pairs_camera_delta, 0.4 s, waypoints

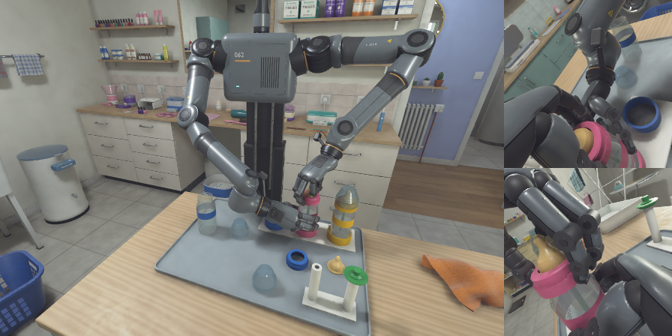R 177 152 768, 76 18 63, 54 37 -76, 54, tips 17 12 124, 27 82 124, 6 83 124, -14 42 57. L 175 86 740, 1 90 44, 81 -26 52, 53, tips 17 -10 124, 26 -79 124, 6 -82 124, -13 -40 59. Camera 550, 0 -90 -44

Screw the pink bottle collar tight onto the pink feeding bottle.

R: position x=+0 y=+0 z=+1 rotation rx=-0.1 ry=-0.1 rz=-0.1 grip=-15 thumb thumb_x=+4 thumb_y=+45 thumb_z=-14 index index_x=-1 index_y=-24 index_z=-5 middle middle_x=+0 middle_y=-22 middle_z=-6 ring ring_x=+0 ring_y=+0 ring_z=+0 | L: position x=+0 y=+1 z=-2 rotation rx=+0.1 ry=+14.8 rz=+7.3 grip=-15 thumb thumb_x=+3 thumb_y=-45 thumb_z=-13 index index_x=-2 index_y=+22 index_z=-4 middle middle_x=+0 middle_y=+23 middle_z=-6 ring ring_x=+0 ring_y=-1 ring_z=-1
